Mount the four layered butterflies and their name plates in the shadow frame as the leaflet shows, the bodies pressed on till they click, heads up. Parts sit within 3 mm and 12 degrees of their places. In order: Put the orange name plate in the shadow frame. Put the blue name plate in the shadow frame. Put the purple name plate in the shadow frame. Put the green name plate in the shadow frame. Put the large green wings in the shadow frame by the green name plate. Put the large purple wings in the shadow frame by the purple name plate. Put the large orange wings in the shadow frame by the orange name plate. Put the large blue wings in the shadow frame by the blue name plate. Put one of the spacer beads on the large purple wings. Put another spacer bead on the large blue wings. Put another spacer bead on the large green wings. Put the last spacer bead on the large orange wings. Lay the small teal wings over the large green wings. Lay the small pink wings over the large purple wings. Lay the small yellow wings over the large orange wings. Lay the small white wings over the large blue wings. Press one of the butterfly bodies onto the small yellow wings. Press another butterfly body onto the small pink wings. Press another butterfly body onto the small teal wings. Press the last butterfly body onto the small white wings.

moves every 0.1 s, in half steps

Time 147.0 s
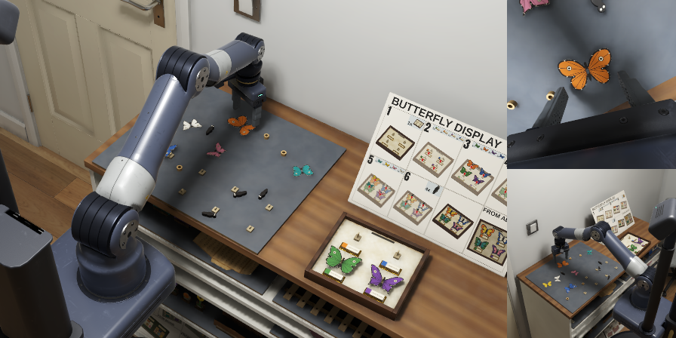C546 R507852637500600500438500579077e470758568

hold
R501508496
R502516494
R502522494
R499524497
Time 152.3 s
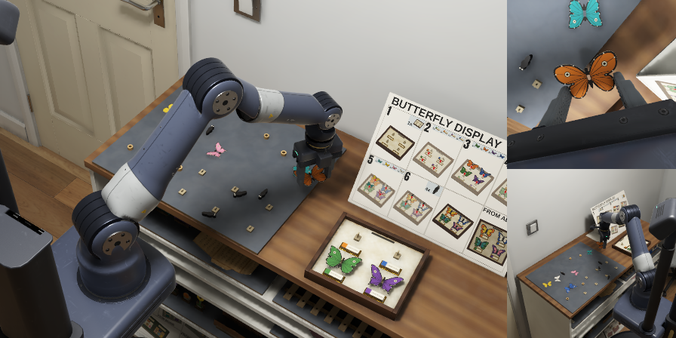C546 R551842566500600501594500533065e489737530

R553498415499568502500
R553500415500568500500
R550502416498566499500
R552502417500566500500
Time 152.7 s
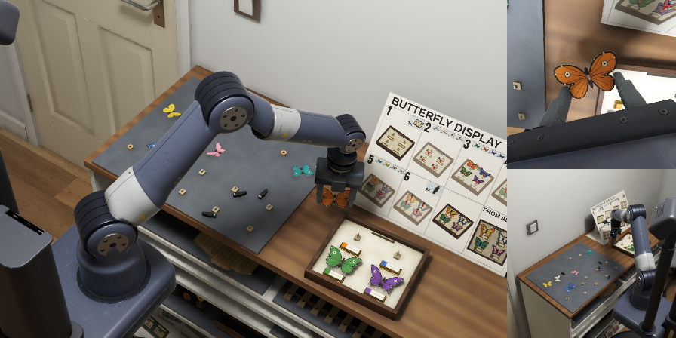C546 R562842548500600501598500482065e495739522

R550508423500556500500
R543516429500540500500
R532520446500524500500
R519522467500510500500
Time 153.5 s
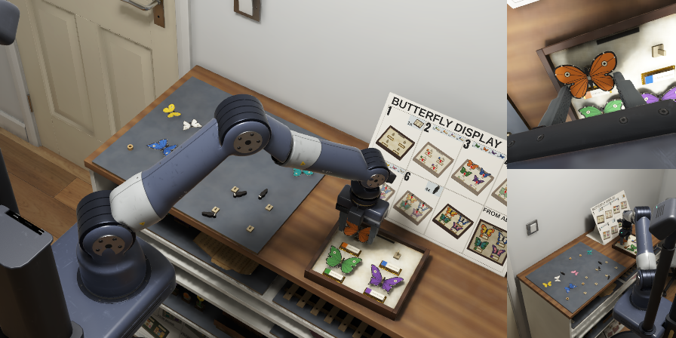C546 R573849531500600501587501450065e503745514

R497498501
R498498499500500500497
R498498499500500500497
R498498499500500500497
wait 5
R497500501
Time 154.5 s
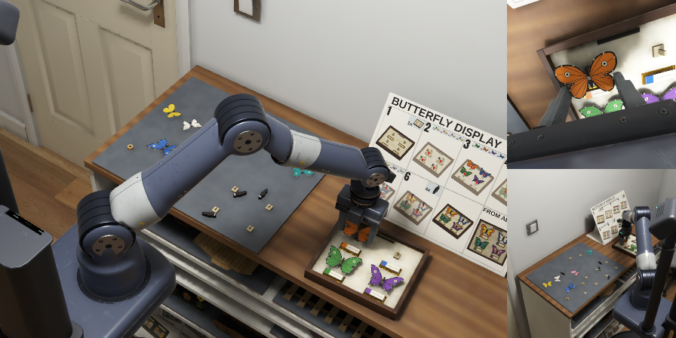C546 R573849531500600501587501450065e503745515

hold
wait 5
R501500498
R503502499
R501504498
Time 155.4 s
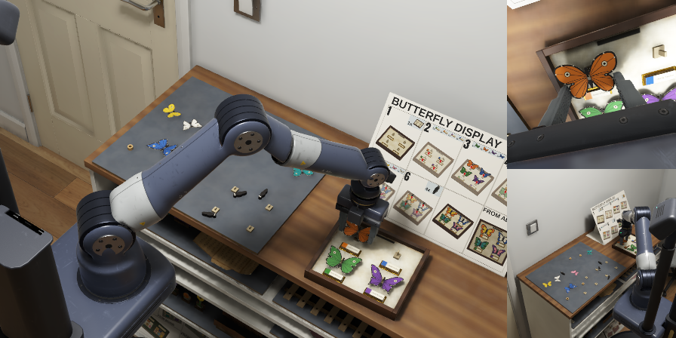C546 R573850531500600501587501450065e503746515

R498504499503498499500
R498504499
R498504499500500500497
R500504500
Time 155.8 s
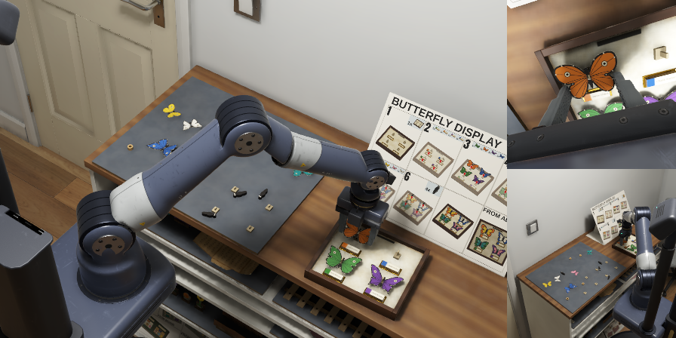C546 R573851531500600501587501451065e503746515

R500506500
R498506499
R498506499
R498506499
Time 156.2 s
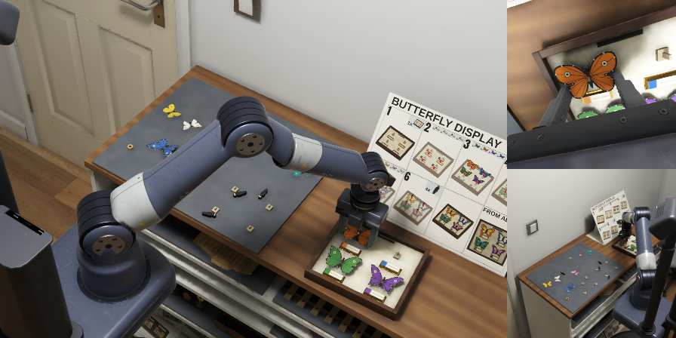C546 R573852531500600501587501451065e504747515

R498506499
R498506499
R498506499
R498504499
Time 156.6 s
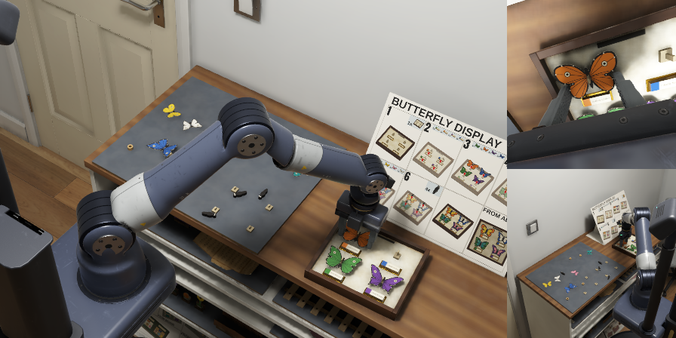C546 R573854531500600501587501451065e505748515

hold
hold
R498500499500500500507
hold
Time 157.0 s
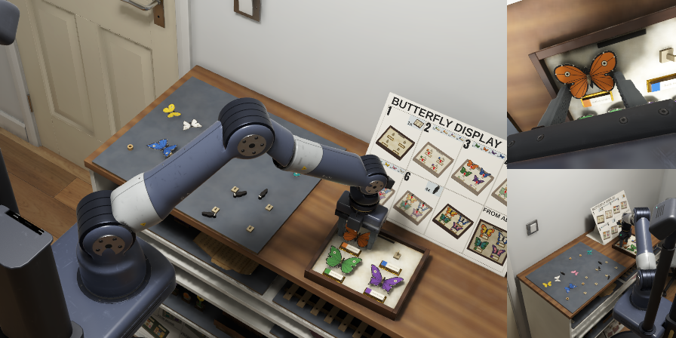C546 R573855531500600501587501451071e505748515

hold
hold
R498496499
R498488499
R497476501500500500506
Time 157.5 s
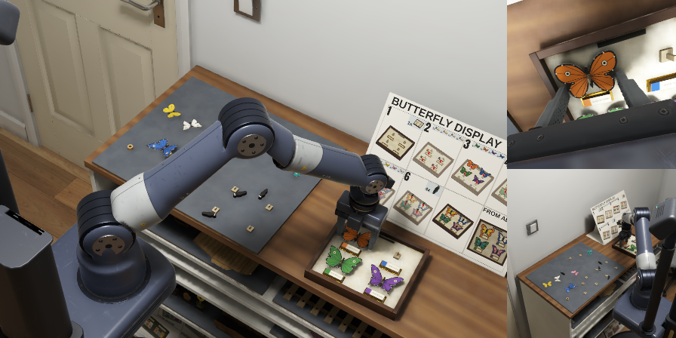C546 R573854531500600501587501451072e504747515

R489464506
R474454516
R449460532500502500500
R429468545
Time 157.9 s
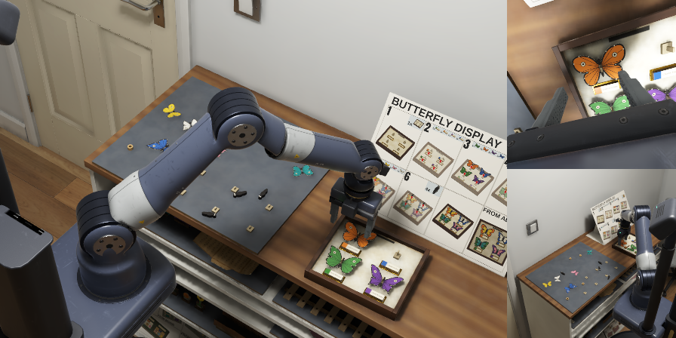C546 R569846534500600501587501450078e498741516

R417478553500502500500
R409486557500504500500
R409494557500506500500
R408496559
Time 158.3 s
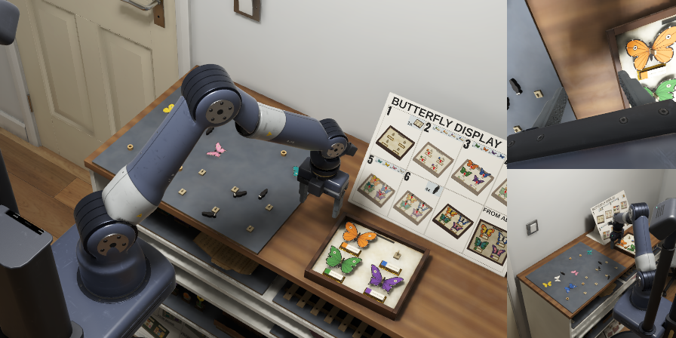C546 R549842547501600501585500447078e486732521

R408498560501504503500
R408498559501506503500
R411498557500506500500
R409500557500504500500
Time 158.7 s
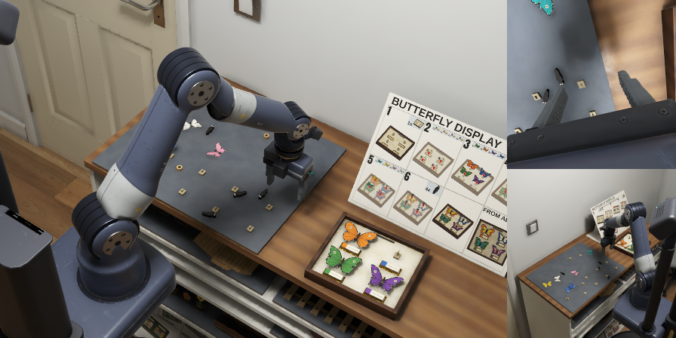C546 R529842561501600501583500444078e475726526

R408500559499504502500
R409498557501504503500
R411498557502504501500
R411500557500504500500
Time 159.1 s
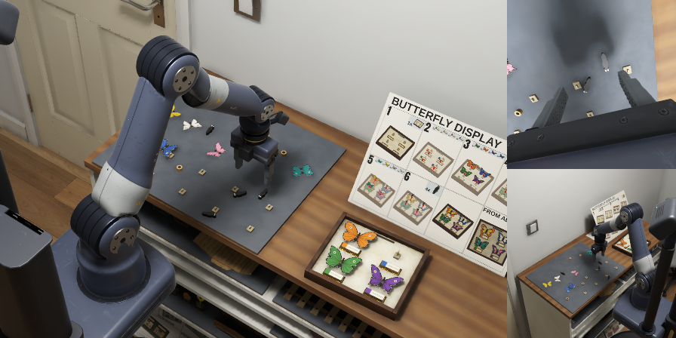C546 R509842574501600501581500442078e466724531

R408500559499504502500
R408500559501506503500
R411498557
R411498557502504501500
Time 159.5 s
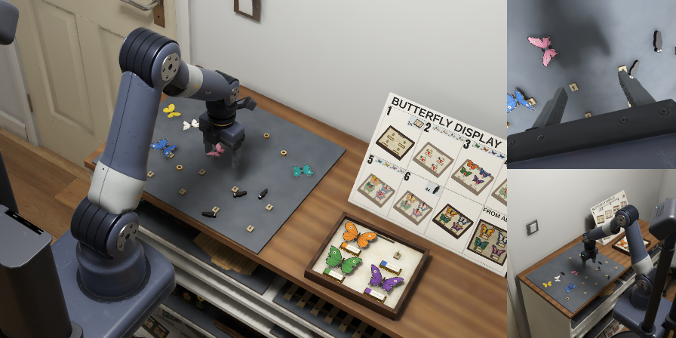C546 R489842587500600500579500439078e457723536

R411500557500506500500
R411500557
R410502559501504503500
R412506556501504503500
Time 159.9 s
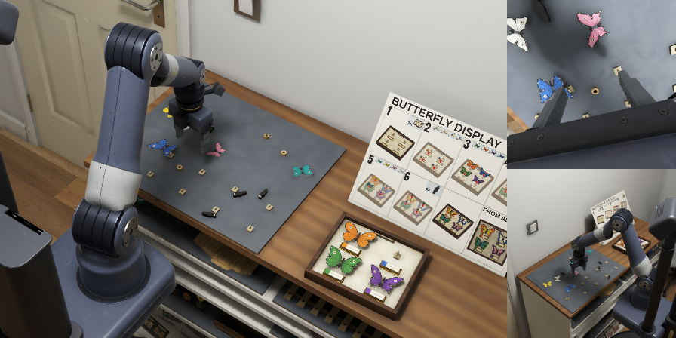C546 R469842601501600500577499436078e449725543

R419514552501504503500
R430524546
R452530530
R474532516
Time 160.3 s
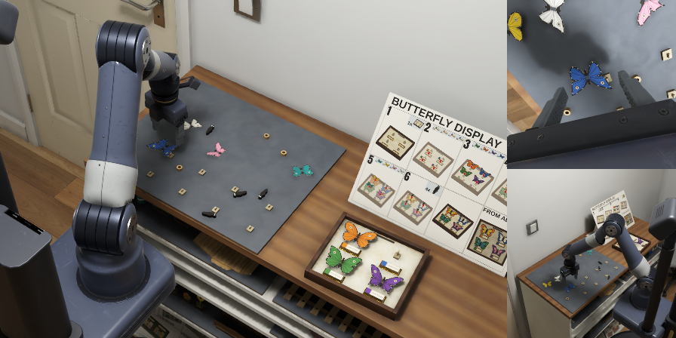C546 R454847611500600500576500434078e443729551

R490526505
R497514501
R503506499
hold
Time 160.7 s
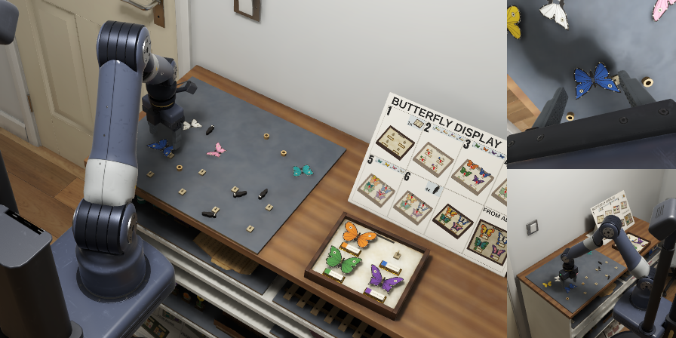C546 R453851612500600500576500435078e443731554

R501498496
hold
R501498498
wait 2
R503498497
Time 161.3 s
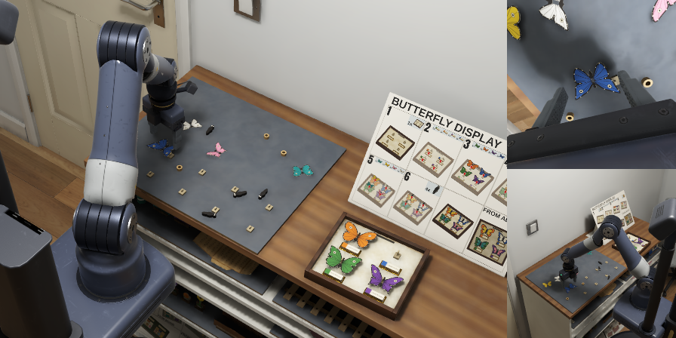C546 R453851612500600500576500435078e443731554

hold
hold
hold
R501506498500500500497
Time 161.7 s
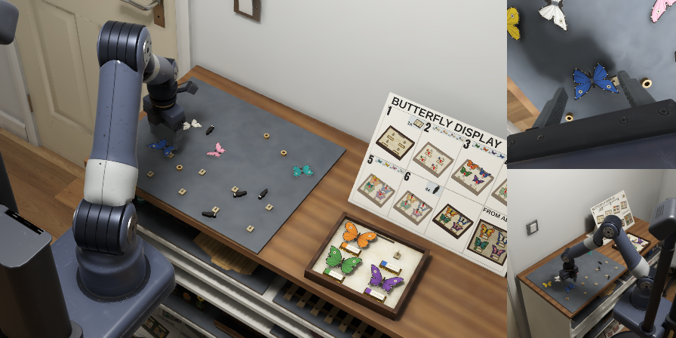C546 R453851611500600500576500435078e443731554

R501514496
R501520496500500500497
R501520496500500500497
R498516499500500500496
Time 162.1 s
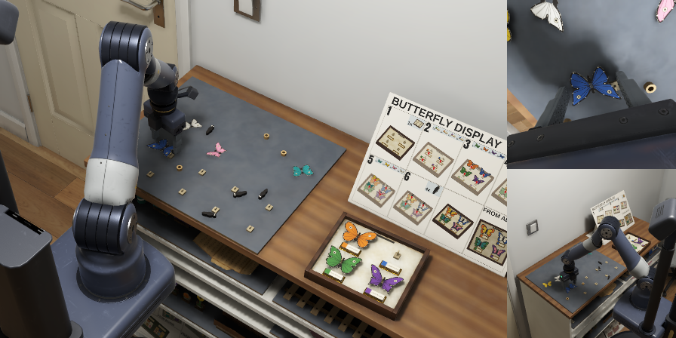C546 R453856611500600500576500435070e443733556

R494506504
R491502505
R491500505
R491498505
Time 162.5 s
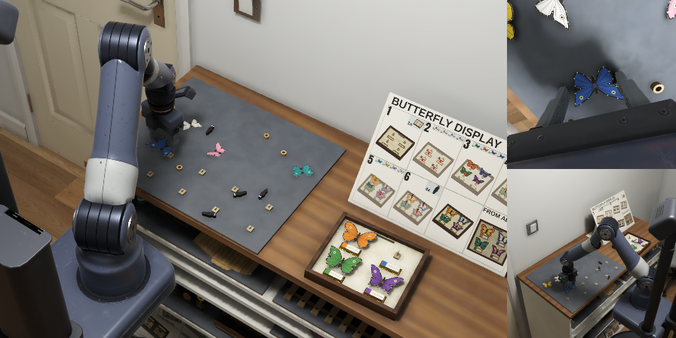C546 R452857613500600500576500435070e443734557

R493498506
R499498504
R504498500
R510498497
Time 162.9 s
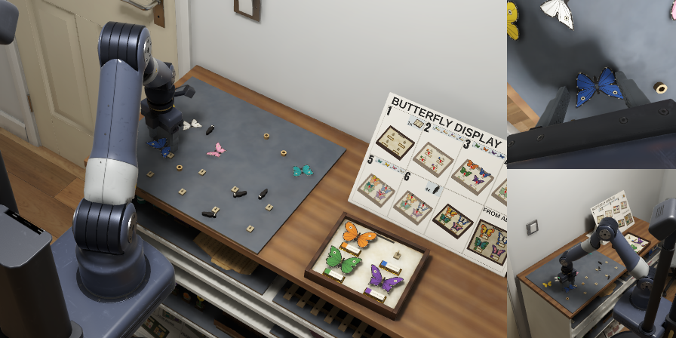C546 R452857614500600500576500435070e442734558

R509498499
hold
hold
hold
R503500497500504500500
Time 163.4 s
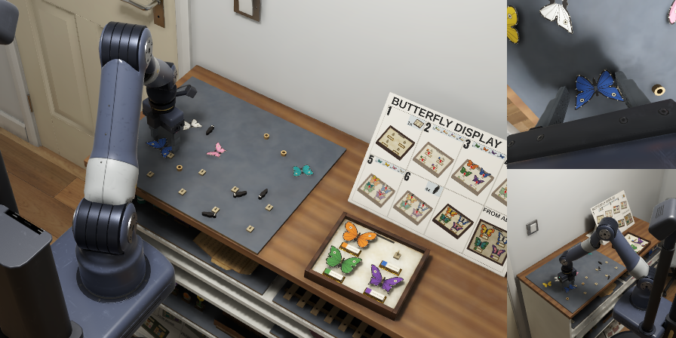C546 R452857614500600500576500435070e443734558

R506500496500506500500
R508500497500508500500
R507502498500510500500
R504506500500508500500
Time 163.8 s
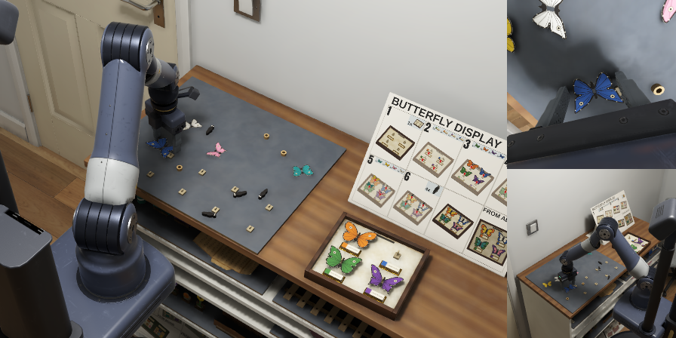C546 R454857614500600500571500430070e443735558

R503508499
hold
hold
R501500498501500498497
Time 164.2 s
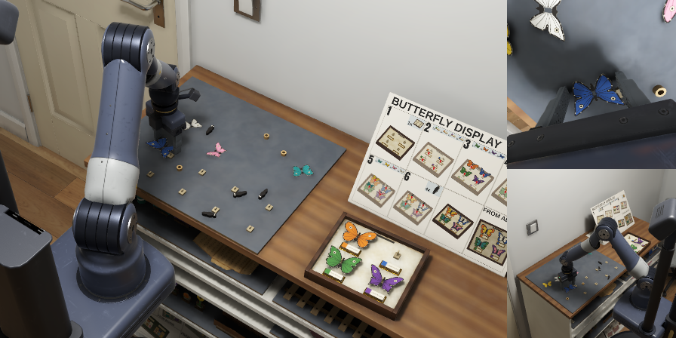C546 R454858614500600500570500429069e444735559

R501500498501500498497
R499498497502500501497
hold
R501498498500500500497
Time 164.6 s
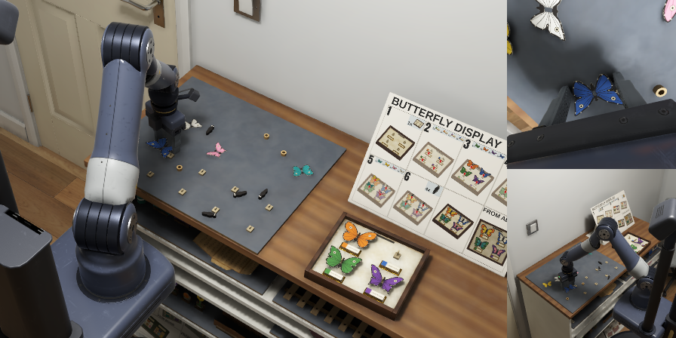C546 R454858614500600500570500429064e444735559

hold
R501500498500500500497
hold
R501498496500500500497
hold
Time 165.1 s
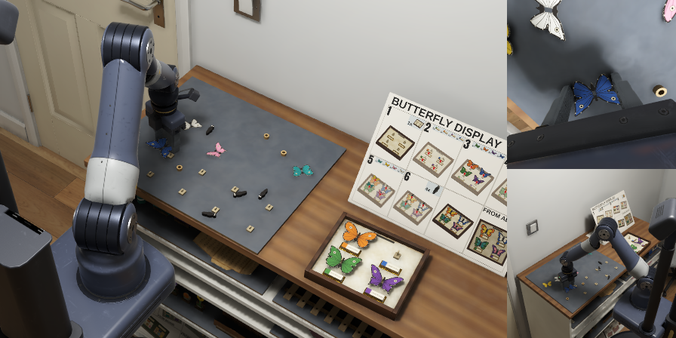C546 R454858614500600500570500429059e444735559

R501500498500500500497
R501500498500500500497
R501500498500500500497
R501500498502500501497
R501498498502500501497
hold
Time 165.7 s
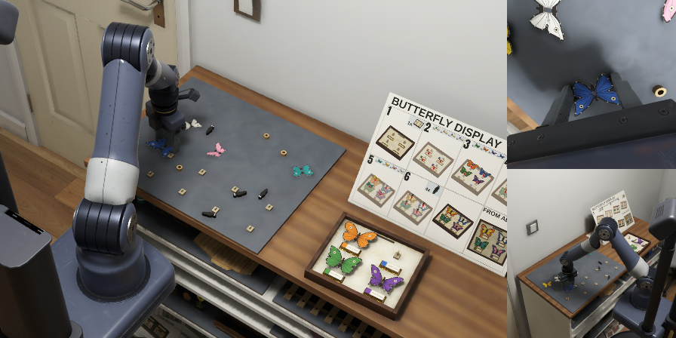C546 R454858614500600500570500429058e444735559

R501490498500500500497
R501476496500500500497
R510456491500502500497
R524444482500506500497
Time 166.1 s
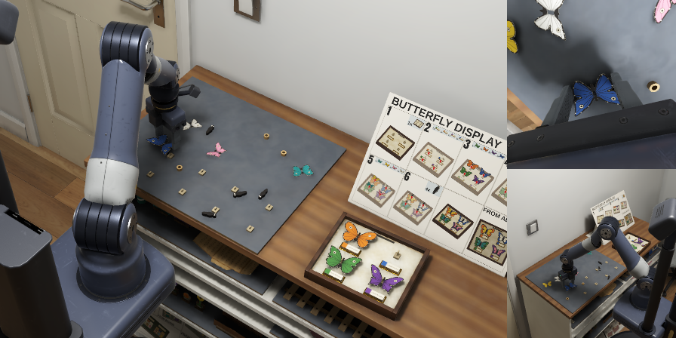C546 R455853613500600500570500429058e444732556

R550444466500516500497
R571454450500528500497
R585468441500542500497
R588480440500552500497
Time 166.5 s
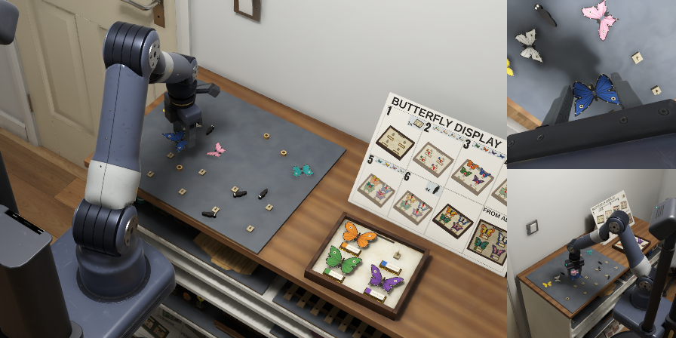C546 R469843604500600500554500416058e449726545

R591490439499558502497
R591496437500558500497
R591498439498558499497
R593498438498558499497
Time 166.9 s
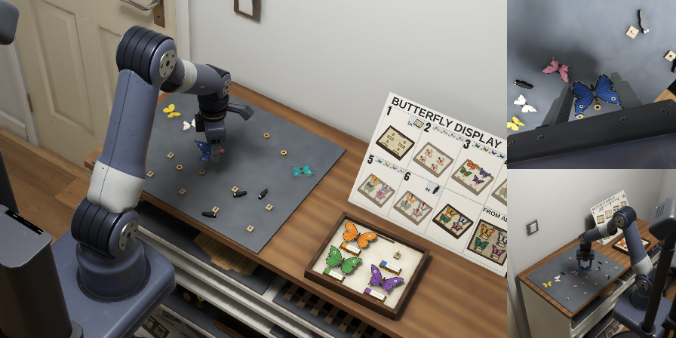C546 R488842590499600500512500401058e457724538

R593500438498558499497
R591500437500558500497
R591498439500556500497
R592498440499556497500
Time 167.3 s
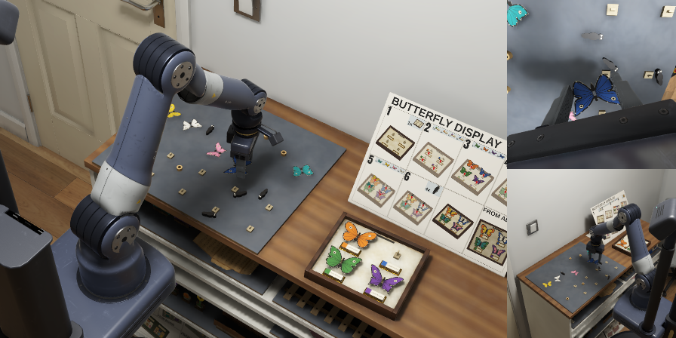C546 R509842576499600500469500405058e466724532

R591498439499558497500
R589500438498558499497
R591500439498556499500
R591498439500556500500
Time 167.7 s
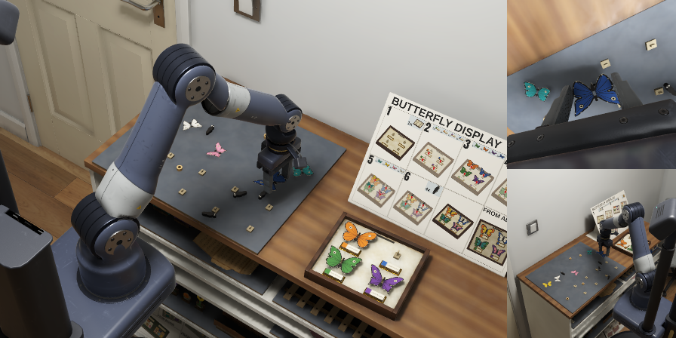C546 R526842565499600500435499424058e476727527

R591498439500558500500
R591498439498558499500
R591500439498556499500
R591500439499556497500
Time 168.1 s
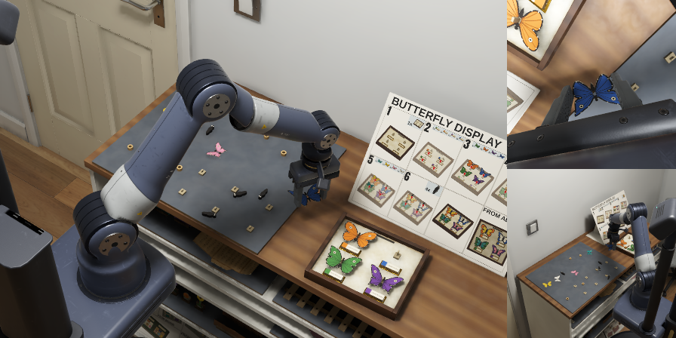C546 R549842549499600499407499464058e487732522

R588500440499556497500
R591498439500558500500
R589498438500558500500
R591500439499558497500
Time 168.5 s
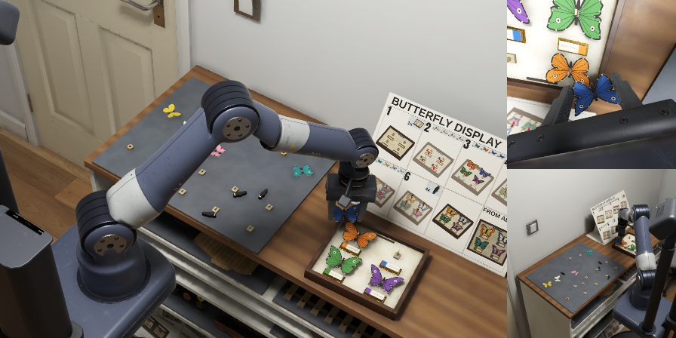C546 R568842536498600500400499508058e498741516

R588500440499554497500
R588502440500550500500
R582508444500540500500
R573516451499528497500
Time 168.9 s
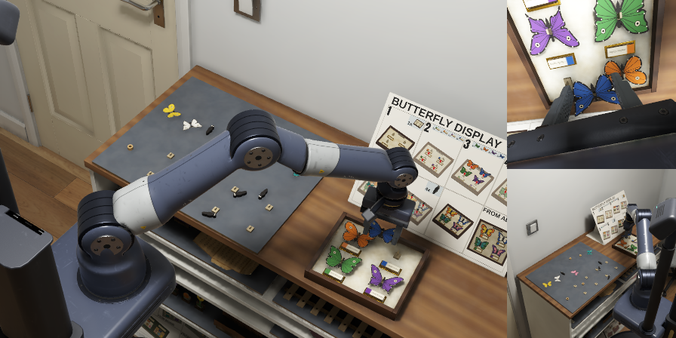C546 R588843523498600500410499544058e510754511

R551522464499514497500
R530524478
R514520491
R503512497500500500500
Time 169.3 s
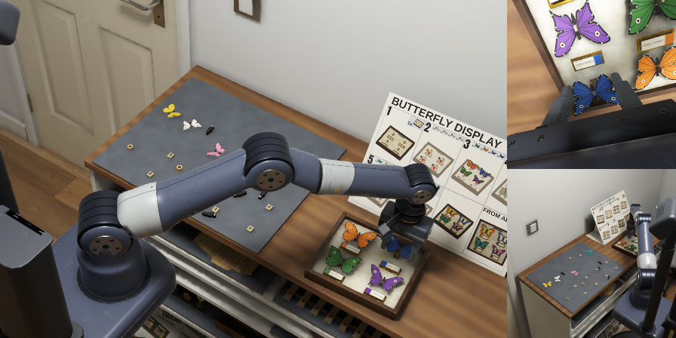C546 R596848517499600499413500550058e516764508

R498504499
hold
hold
hold
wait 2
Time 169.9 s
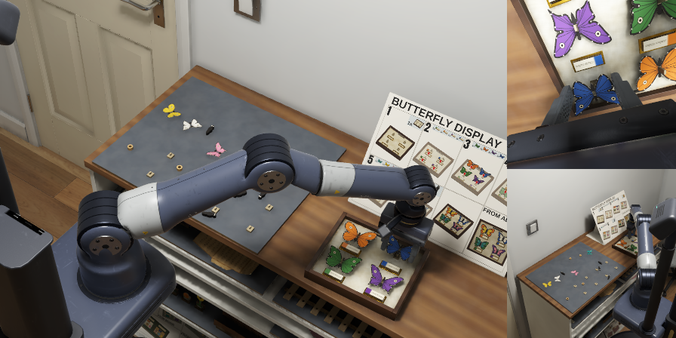C546 R596849517499600499413499550058e516765508

R496498500
hold
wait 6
R497500501
R497502501
